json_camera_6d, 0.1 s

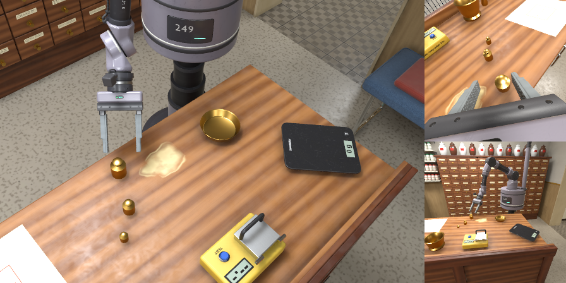R -232 15 1095, 1 99 13, -99 2 -12, 71. Camera 1835, 8 -61 -79
{"arm": {"position": [-0.232, 0.015, 1.095], "rotation": [0.126, 0.133, -0.983, -0.992, 0.024, -0.124], "gripper": 0.071}}

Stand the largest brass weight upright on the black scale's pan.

{"arm": {"position": [-0.242, 0.011, 1.096], "rotation": [0.126, 0.132, -0.983, -0.992, 0.024, -0.124], "gripper": 0.071}}
